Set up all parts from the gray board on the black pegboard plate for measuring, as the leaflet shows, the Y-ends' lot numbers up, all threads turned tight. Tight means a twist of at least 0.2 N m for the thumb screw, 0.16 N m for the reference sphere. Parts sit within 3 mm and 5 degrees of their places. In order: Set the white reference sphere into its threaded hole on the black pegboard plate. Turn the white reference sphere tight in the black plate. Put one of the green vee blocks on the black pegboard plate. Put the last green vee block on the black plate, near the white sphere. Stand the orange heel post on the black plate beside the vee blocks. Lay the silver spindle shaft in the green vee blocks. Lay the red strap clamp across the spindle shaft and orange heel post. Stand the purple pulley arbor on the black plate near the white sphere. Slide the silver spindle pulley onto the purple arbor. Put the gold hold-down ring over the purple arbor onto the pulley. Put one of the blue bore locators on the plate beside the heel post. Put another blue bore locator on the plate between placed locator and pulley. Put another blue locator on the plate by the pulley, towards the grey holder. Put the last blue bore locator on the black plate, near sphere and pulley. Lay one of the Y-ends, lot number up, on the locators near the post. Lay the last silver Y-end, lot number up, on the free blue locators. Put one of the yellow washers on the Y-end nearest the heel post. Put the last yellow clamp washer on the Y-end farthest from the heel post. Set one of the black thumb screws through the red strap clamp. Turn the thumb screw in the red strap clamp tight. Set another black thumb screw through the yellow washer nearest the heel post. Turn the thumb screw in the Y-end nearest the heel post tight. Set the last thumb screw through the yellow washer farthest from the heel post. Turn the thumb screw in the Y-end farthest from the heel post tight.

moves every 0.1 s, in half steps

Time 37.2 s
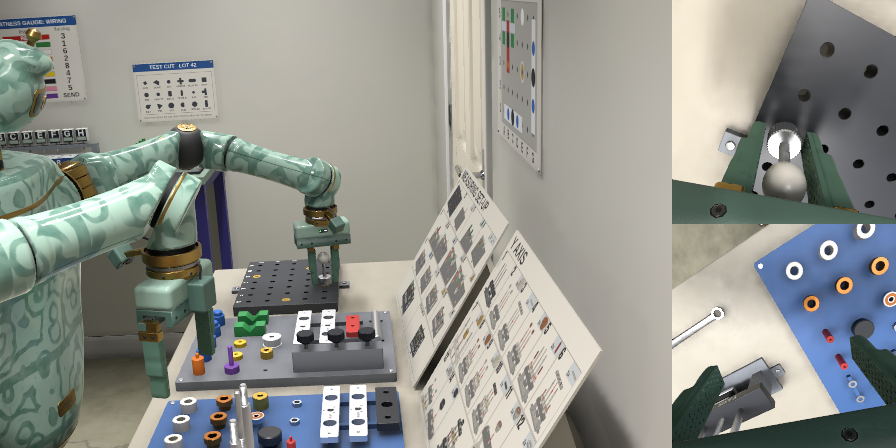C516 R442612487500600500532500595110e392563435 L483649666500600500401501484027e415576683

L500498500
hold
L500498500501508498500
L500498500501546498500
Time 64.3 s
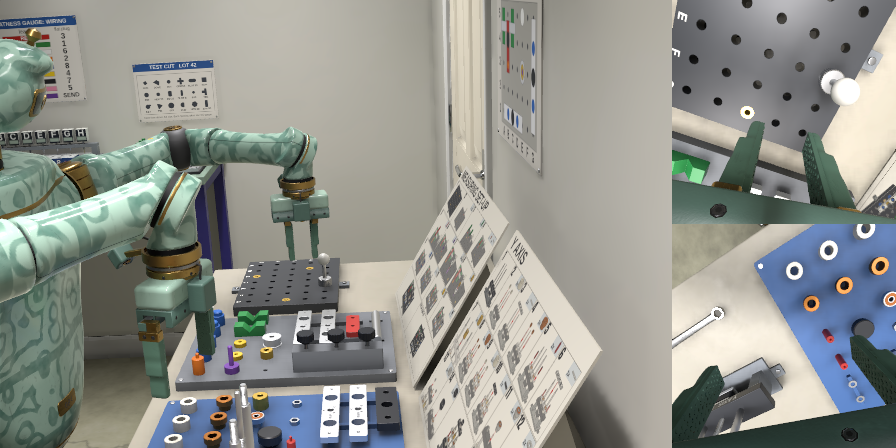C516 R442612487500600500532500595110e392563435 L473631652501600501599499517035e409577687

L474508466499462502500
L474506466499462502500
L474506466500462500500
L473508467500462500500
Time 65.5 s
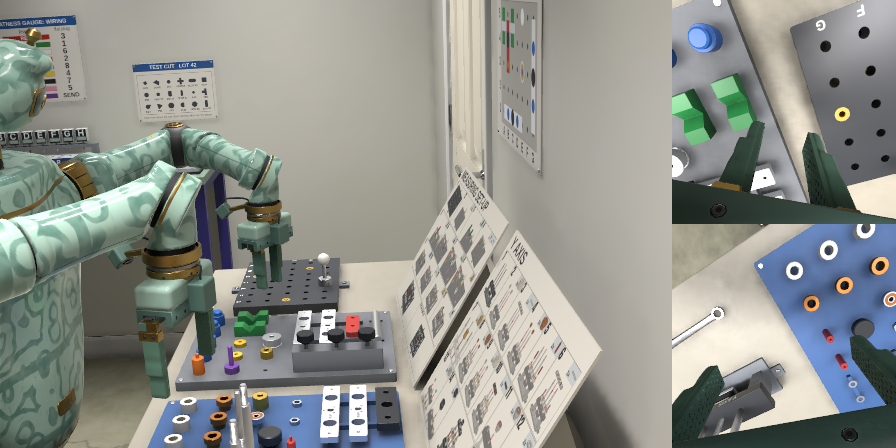C516 R442612487500600500532500595110e392563435 L457637631501600500553500585035e410576687

L473506467500462500500
L474508466500462500500
L476510467500462500500
L476514469500462500500
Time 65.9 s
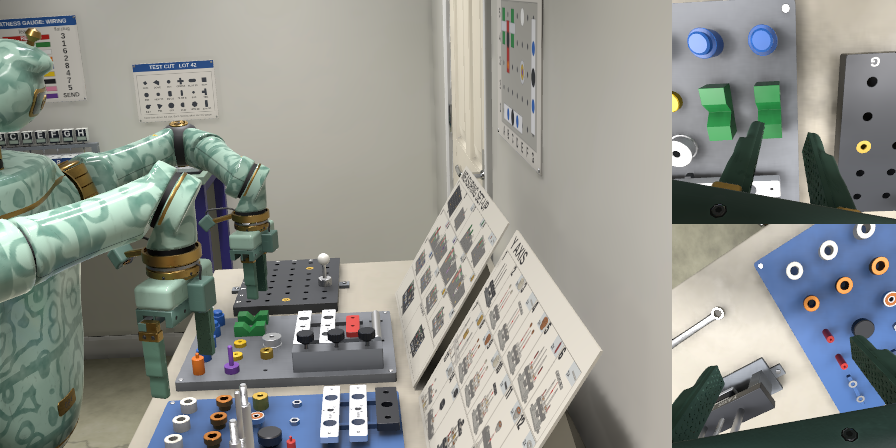C516 R442612487500600500532500595110e392563435 L451639624501600500527499596035e412575685

L481520477500462500500
L488526486499462502500
L494522494500472500500
L497512498500486500500
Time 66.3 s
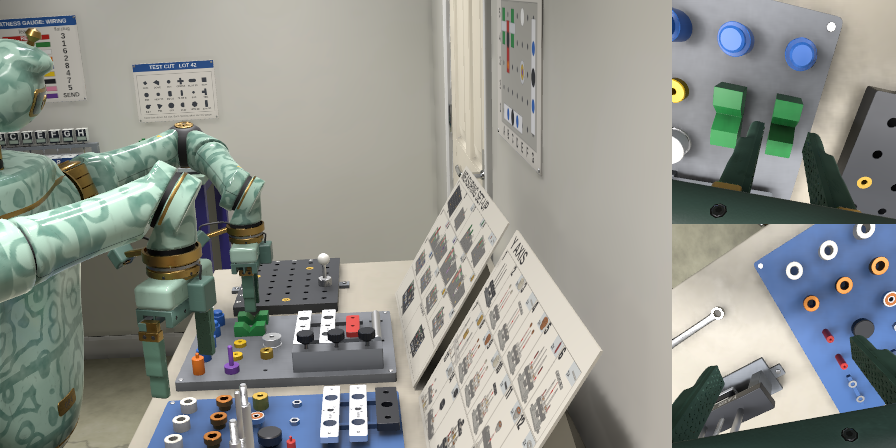C516 R442612487500600500532500595110e392563435 L449643622501600501505499600035e414575683

hold
hold
hold
L500512500
L500528500
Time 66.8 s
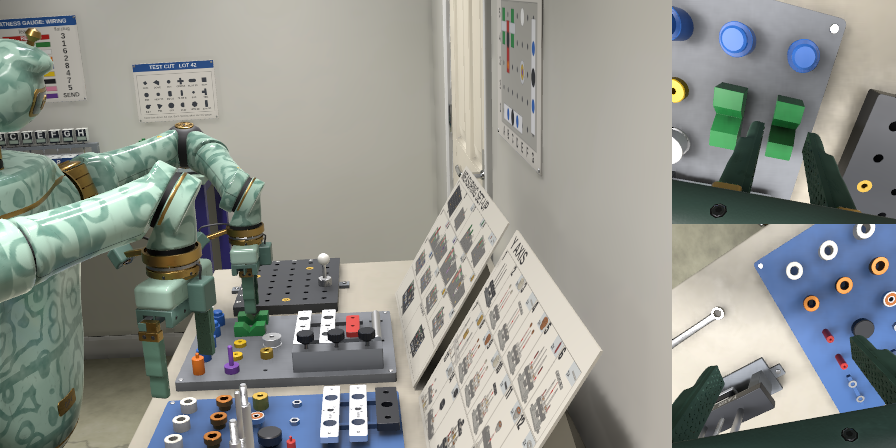C516 R442612487500600500532500595110e392563435 L449645621500600500503500600035e415576683

L500532500
L500528500
L500516500
hold
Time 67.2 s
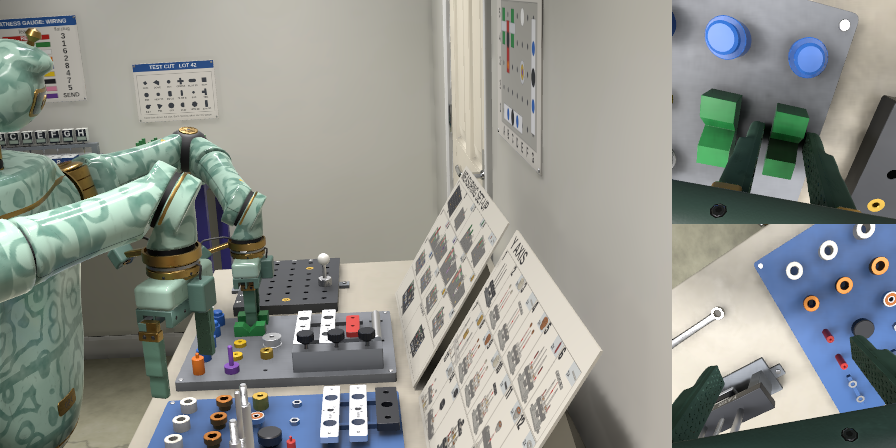C516 R442612487500600500532500595110e392563435 L449650621500600500503500600035e416578683

hold
L499500502498500499465
hold
hold
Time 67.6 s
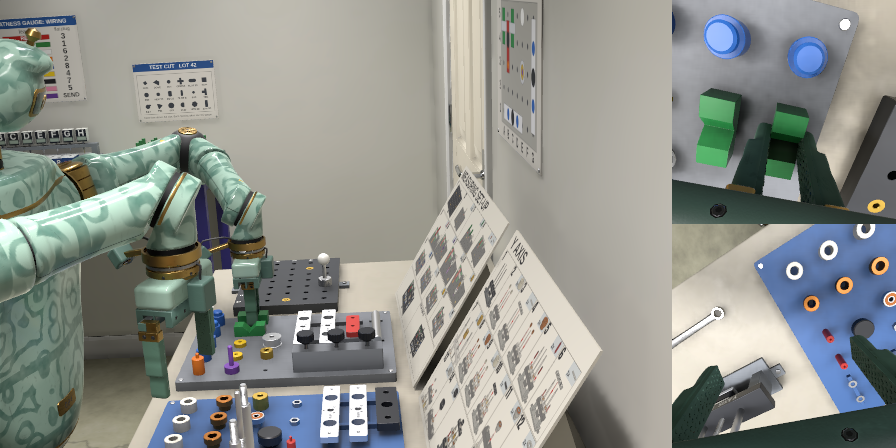C516 R442612487500600500532500595110e392563435 L449650621501600500503500600023e415578683

hold
L498496499
L498484499
L500468500
L501452503
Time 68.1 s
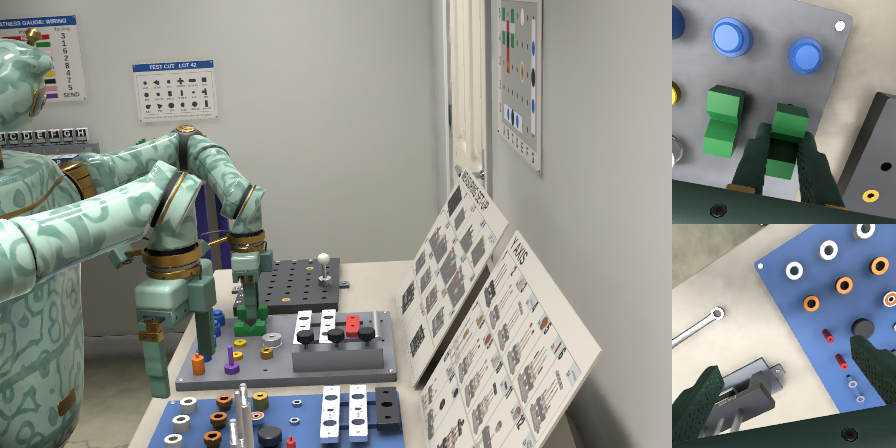C516 R442612487500600500532500595110e392563435 L450646621501600499503500600024e415577684

L504446512
L516460547
L528482585
L537496606
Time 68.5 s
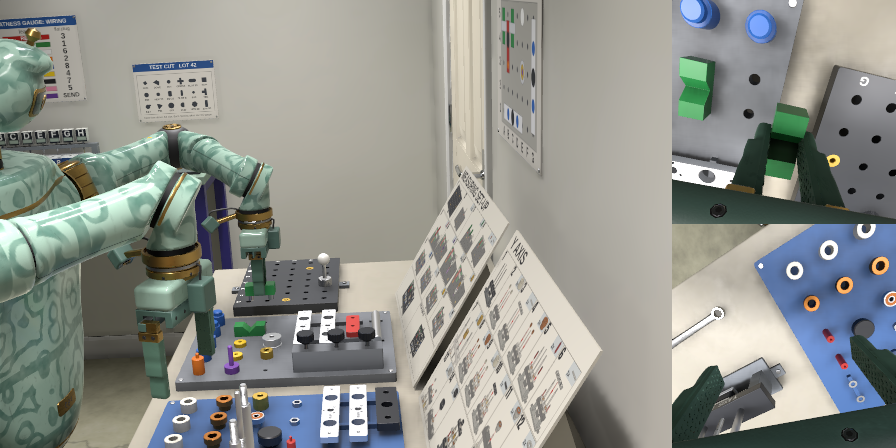C516 R442612487500600500532500595110e392563435 L454639634500600499503501600024e408577688

L538500607
L538502607
L538502607
L539500610
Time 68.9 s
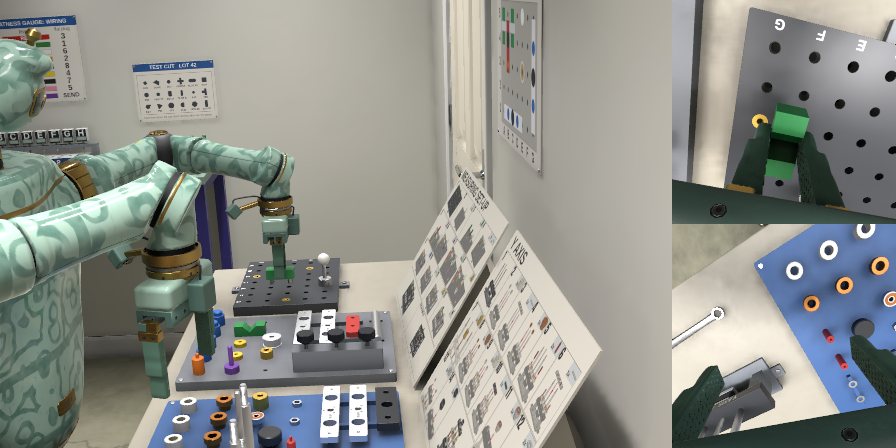C516 R442612487500600500532500595110e392563435 L462640657500600499503501600024e399580692

L539500610
L539500610e498496503
L540500608e507492497
L542498609e519490492
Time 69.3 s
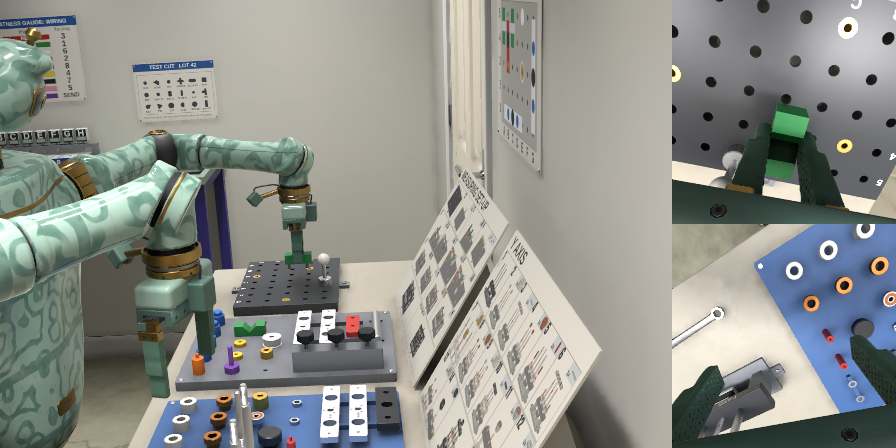C516 R442612487500600500532500595110e392563435 L470640680500600499503501600024e399580692

L539500610
L540500608
L538504600504500498500
L528516570
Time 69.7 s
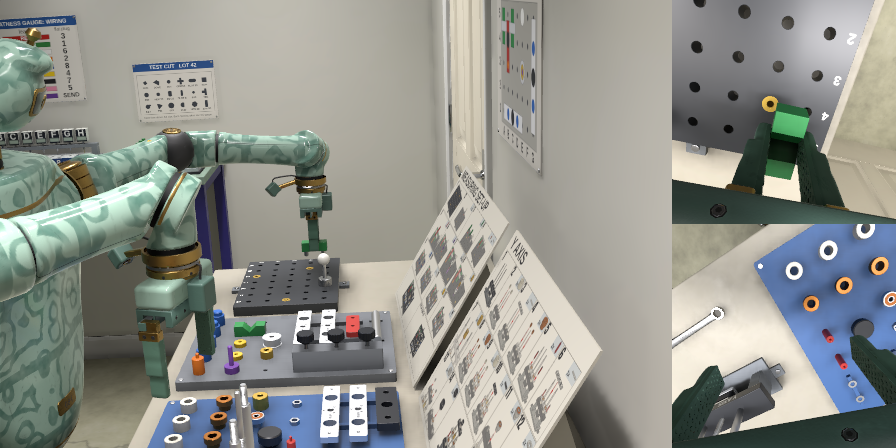C516 R442612487500600500532500595110e392563435 L478640699500600499503501600024e406579689

L514528539
L505522515
hold
hold
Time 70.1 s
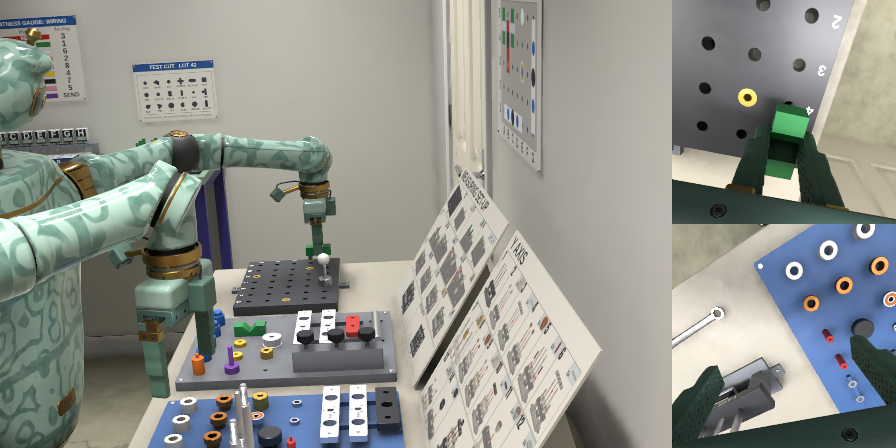C516 R442612487500600500532500595110e392563435 L480645704500600500503500600024e409580687

hold
L500504500
L498508499
L498508499
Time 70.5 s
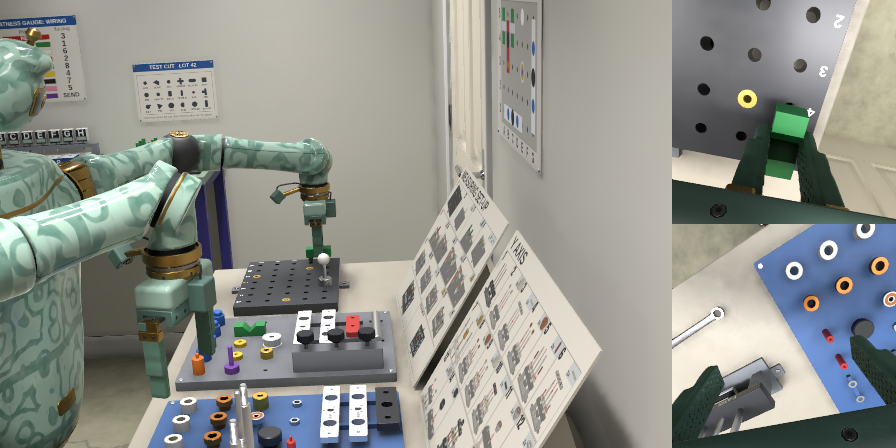C516 R442612487500600500532500595110e392563435 L480646704500600500503500600024e410580687

L498504499
L500502500
L499500502
hold
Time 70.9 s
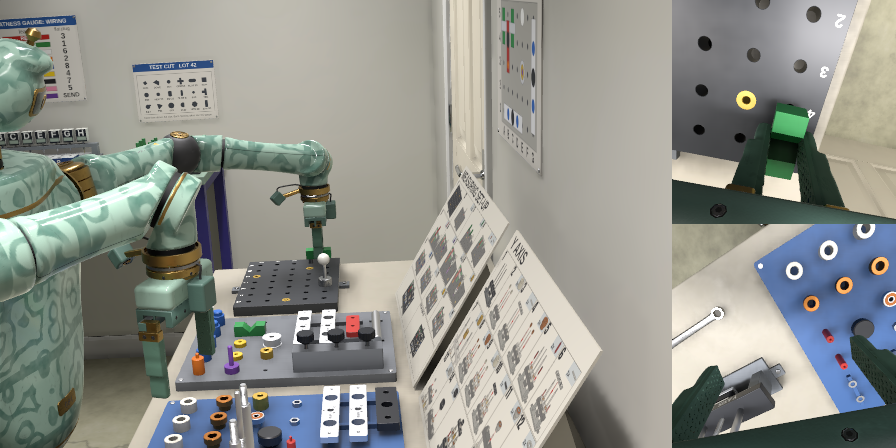C516 R442612487500600500532500595110e392563435 L480646704500600500503500600024e410581687

L497500501
L498502499
L498504499
L500506500
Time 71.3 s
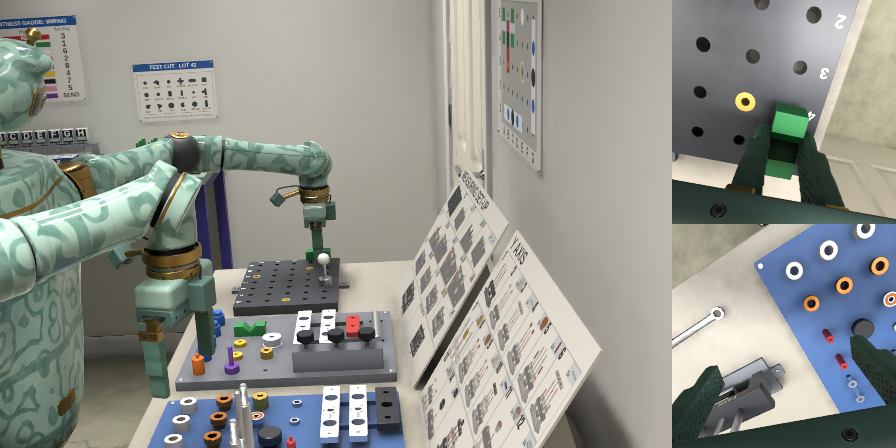C516 R442612487500600500532500595110e392563435 L479647704500600500503500600024e410581687

L500510500
L500512500
L498510499
L498506499
